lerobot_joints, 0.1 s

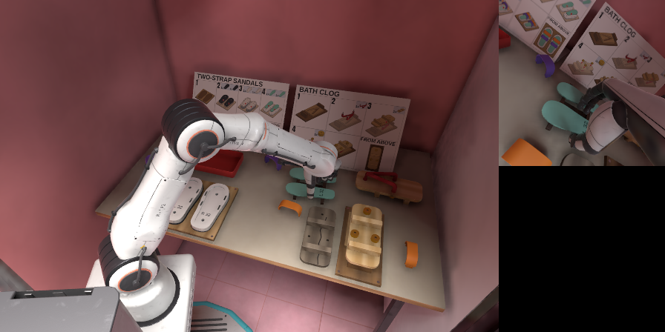R joints 63 30 100 43 36 -92, 447 -518 47, 1 0 -100, 93 -36 1, 61, tips 21 25 177, 33 108 178, 9 107 178, -14 57 94, -31 56 84. Torso joints 460. Base. Camera -343 -293 902, 73 0 -68, -3 -100 -4
{"j1.pos": 62.7, "j2.pos": 29.8, "j3.pos": 100.1, "j4.pos": 42.7, "j5.pos": 35.7, "j6.pos": -91.8, "grip.pos": 45, "thumb_x.pos": 21.2, "thumb_y.pos": 25.0, "thumb_z.pos": 176.5, "index_x.pos": 33.3, "index_y.pos": 107.8, "index_z.pos": 178.4, "middle_x.pos": 8.8, "middle_y.pos": 107.4, "middle_z.pos": 177.7, "ring_x.pos": -14.1, "ring_y.pos": 57.1, "ring_z.pos": 93.9, "little_x.pos": -30.7, "little_y.pos": 55.8, "little_z.pos": 84.3, "t1.pos": 460.0, "forward.pos": 0.0, "left.pos": 0.0, "turn_left.pos": 0.0}

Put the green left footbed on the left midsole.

{"j1.pos": 62.7, "j2.pos": 30.4, "j3.pos": 100.1, "j4.pos": 43.7, "j5.pos": 35.3, "j6.pos": -92.8, "grip.pos": 45, "thumb_x.pos": 21.2, "thumb_y.pos": 24.7, "thumb_z.pos": 176.6, "index_x.pos": 33.3, "index_y.pos": 107.8, "index_z.pos": 178.4, "middle_x.pos": 8.8, "middle_y.pos": 107.6, "middle_z.pos": 177.7, "ring_x.pos": -14.3, "ring_y.pos": 57.1, "ring_z.pos": 94.3, "little_x.pos": -30.6, "little_y.pos": 55.9, "little_z.pos": 84.1, "t1.pos": 460.0, "forward.pos": -0.1, "left.pos": -0.1, "turn_left.pos": 0.0}
